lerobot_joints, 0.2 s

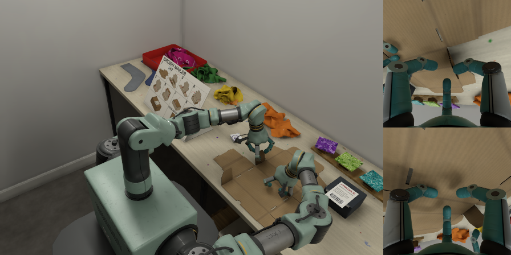R joints 82 14 -92 59 -105 77 110, 645 -15 15, 8 35 -93, -1 94 35, 40, tips 0 -28 133, 24 14 133, -24 14 133. L joints 77 17 -65 54 -139 103 98, 685 124 60, 14 -22 -97, -12 96 -24, 35, tips 0 21 127, 24 -14 133, -24 -14 132. Torso joints 322. Base. Camera -149 -433 984, 48 61 -63, 80 -60 3
{"right_j1.pos": 82.2, "right_j2.pos": 13.7, "right_j3.pos": -91.5, "right_j4.pos": 58.6, "right_j5.pos": -104.7, "right_j6.pos": 76.8, "right_j7.pos": 110.3, "right_grip.pos": 28, "right_thumb_x.pos": 0.0, "right_thumb_y.pos": -28.1, "right_thumb_z.pos": 133.0, "right_index_x.pos": 24.3, "right_index_y.pos": 13.8, "right_index_z.pos": 132.8, "right_middle_x.pos": -24.1, "right_middle_y.pos": 13.9, "right_middle_z.pos": 132.8, "left_j1.pos": 77.3, "left_j2.pos": 17.2, "left_j3.pos": -64.9, "left_j4.pos": 54.3, "left_j5.pos": -138.7, "left_j6.pos": 103.0, "left_j7.pos": 98.2, "left_grip.pos": 25, "left_thumb_x.pos": 0.0, "left_thumb_y.pos": 20.9, "left_thumb_z.pos": 127.0, "left_index_x.pos": 24.5, "left_index_y.pos": -13.9, "left_index_z.pos": 132.6, "left_middle_x.pos": -24.0, "left_middle_y.pos": -14.2, "left_middle_z.pos": 132.5, "t1.pos": 322.3, "forward.pos": 0.0, "left.pos": 0.0, "turn_left.pos": 0.0}

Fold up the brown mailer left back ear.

{"right_j1.pos": 80.7, "right_j2.pos": 13.8, "right_j3.pos": -90.7, "right_j4.pos": 57.6, "right_j5.pos": -103.7, "right_j6.pos": 75.8, "right_j7.pos": 109.0, "right_grip.pos": 30, "right_thumb_x.pos": 0.0, "right_thumb_y.pos": -32.3, "right_thumb_z.pos": 135.0, "right_index_x.pos": 24.6, "right_index_y.pos": 13.9, "right_index_z.pos": 132.9, "right_middle_x.pos": -24.4, "right_middle_y.pos": 13.9, "right_middle_z.pos": 132.9, "left_j1.pos": 77.3, "left_j2.pos": 14.6, "left_j3.pos": -64.2, "left_j4.pos": 52.7, "left_j5.pos": -138.2, "left_j6.pos": 102.2, "left_j7.pos": 99.5, "left_grip.pos": 25, "left_thumb_x.pos": 0.0, "left_thumb_y.pos": 21.0, "left_thumb_z.pos": 129.5, "left_index_x.pos": 24.5, "left_index_y.pos": -14.5, "left_index_z.pos": 132.1, "left_middle_x.pos": -24.4, "left_middle_y.pos": -14.3, "left_middle_z.pos": 132.0, "t1.pos": 321.8, "forward.pos": 0.0, "left.pos": 0.0, "turn_left.pos": 0.0}
